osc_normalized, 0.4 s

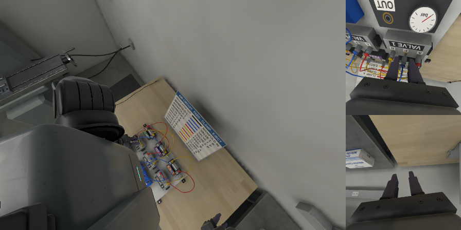R 299 -276 216, 68 1 -73, -18 97 -16, 31. L 2 280 84, 62 -2 -79, -9 99 -10, 26. Base. Head 68 69. Camera 181 52 965, 14 34 -93, 93 -37 0

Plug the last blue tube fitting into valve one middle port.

[0.000, 0.000, 0.000, 0.000, 0.000, 0.000, 0.35, 0.000, -0.003, 0.021, 0.128, 0.250, -0.024, 0.44, 0.000, 0.000, 0.000, 0.000, 0.000]
